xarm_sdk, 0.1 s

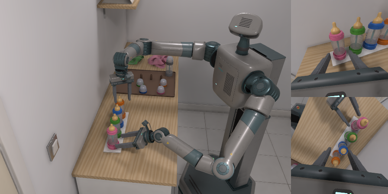R 682 -187 218, 1 -1 -100, 100 -1 1, 72. L 750 -21 58, 71 -56 -43, -61 -79 0, 76. Base. Camera 1009 1047 1111, -29 -77 -57, -94 35 1
right.set_servo_cartesian([682.4, -187.4, 218.5, 179.4, 0.4, 89.2])
right.set_gripper_position(475)
left.set_servo_cartesian([750.2, -21.4, 57.9, -180.0, -64.8, -37.9])
left.set_gripper_position(508)
base.move(0.0, 0.0, 0.0)

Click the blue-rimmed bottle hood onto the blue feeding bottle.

right.set_servo_cartesian([631.9, -254.9, 208.9, 180.2, 0.3, 89.2])
left.set_servo_cartesian([734.5, -9.3, 57.6, -180.2, -64.9, -37.7])
base.move(0.1, -0.2, 0.0)
